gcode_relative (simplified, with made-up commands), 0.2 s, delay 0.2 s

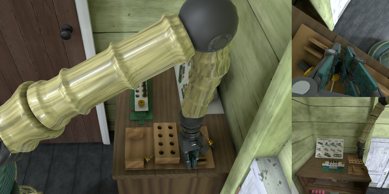R 433 -634 851, -17 -13 -98, -61 79 0, 12. Base. Camera -162 -662 1852, 63 22 -74, 33 -94 0

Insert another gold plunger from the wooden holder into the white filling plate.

G91 G1 X1.8 Y1.0 Z9.7 A0.0 B0.0 C0.0 S7.5
